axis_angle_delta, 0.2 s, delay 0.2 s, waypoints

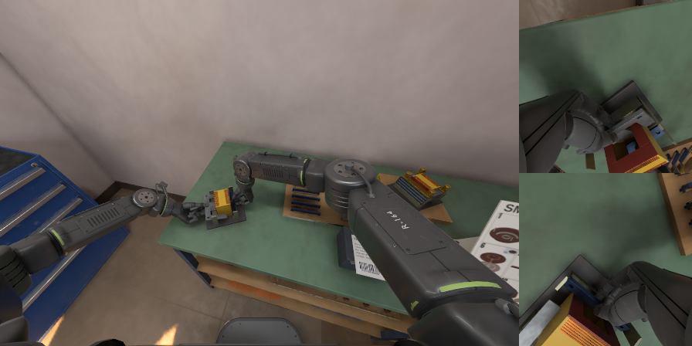R 526 99 895, -21 69 -70, 16 -68 -72, 1, tips 13 33 104, 21 46 105, 6 46 105, -9 36 47, -18 35 43. L 498 205 898, 28 -96 -5, 10 -2 99, 1, tips 13 -32 105, 21 -44 106, 6 -46 105, -9 -36 47, -18 -35 42. Base. Head 0 46. Camera 136 2 1461, 69 0 -72, 0 -100 0

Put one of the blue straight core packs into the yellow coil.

right position: 0.0 0.0 0.0; rotation: 0.03 -0.07 -1.00 0.3; gripper: 0.0; thumb: 0.2 1.4 -0.6; index: -0.2 -0.8 -0.3; middle: -0.1 -0.8 -0.4; ring: 0.1 -0.1 0.0; little: 0.1 -0.1 0.0
left position: 0.1 -0.4 0.1; rotation: -0.61 0.36 -0.71 0.9; gripper: 0.0; thumb: 0.4 -2.0 -0.8; index: -0.3 1.1 -0.5; middle: -0.1 0.7 -0.3; ring: 0.0 0.0 0.0; little: 0.0 0.0 0.0
base: 0.0 0.0 0.0
head: 0.1 0.0
